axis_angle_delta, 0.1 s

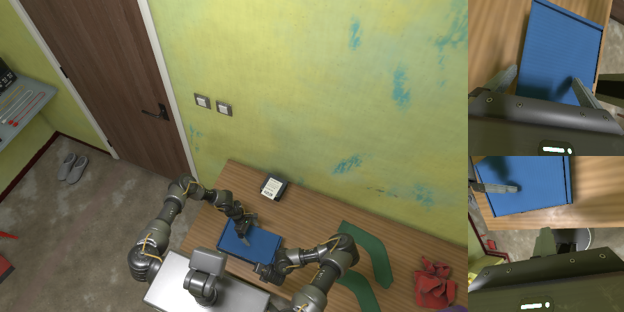R 308 -86 159, 19 34 -92, 6 -94 -33, 0. L 475 27 77, -13 -53 -84, -99 0 15, 110. Base. Camera -61 -196 1793, 46 25 -85, 41 -91 -5

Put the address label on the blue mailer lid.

right position: 0.0 0.0 0.0; rotation: -0.82 0.57 -0.02 0.1
left position: 0.1 1.4 2.7; rotation: 0.18 -0.97 0.14 0.3; gripper: 9.9
base: 0.0 0.0 0.0
